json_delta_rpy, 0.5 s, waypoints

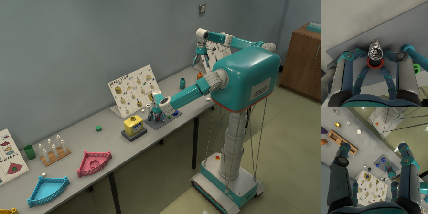R 349 63 421, 0 0 -100, 0 100 0, 126, tips 0 -73 123, 72 0 123, 0 72 123, -72 0 123. L 440 404 18, 0 1 -100, 44 -90 -1, 49, tips 0 31 123, 31 0 123, 0 -31 123, -31 0 123. Base. Camera -946 1393 1396, 65 -48 -60, -61 -79 -3

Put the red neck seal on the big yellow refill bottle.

{"right": {"position": {"x": 0.2, "y": 0.2, "z": 0.0}}, "left": {"position": {"x": 0.1, "y": 1.0, "z": -1.9}, "rotation": {"roll": 0.1, "pitch": 0.0, "yaw": 0.0}, "grip": 0.29, "thumb": {"thumb_x": 0.0, "thumb_y": -6.9, "thumb_z": -1.9}, "index": {"index_x": -8.1, "index_y": 0.0, "index_z": -1.9}, "middle": {"middle_x": 0.0, "middle_y": 8.1, "middle_z": -1.9}, "ring": {"ring_x": 8.3, "ring_y": 0.0, "ring_z": -2.0}}, "base": {"forward": 0.3, "left": 0.0, "turn_left": 0.0}}
